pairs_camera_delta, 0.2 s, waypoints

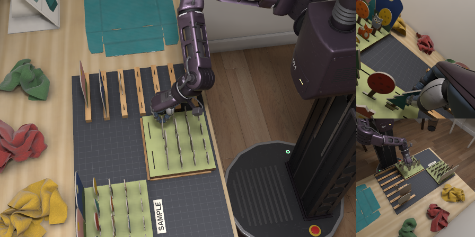R -48 4 1315, -5 56 83, -100 1 -7, 0, tips 13 33 105, 14 44 105, 6 37 57, -9 34 51, -18 34 46. Base. Camera 1206, 0 -56 -83

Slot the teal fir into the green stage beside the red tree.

position x=+0 y=+2 z=+3 rotation rx=+0.6 ry=+0.3 rz=-0.2 grip=+1 thumb thumb_x=+0 thumb_y=+4 thumb_z=-1 index index_x=+1 index_y=-5 index_z=-2 middle middle_x=+0 middle_y=+0 middle_z=+1 ring ring_x=+1 ring_y=-1 ring_z=+1 little little_x=+0 little_y=+0 little_z=+0 | base forward=+0 left=+0 turn_left=+0.0
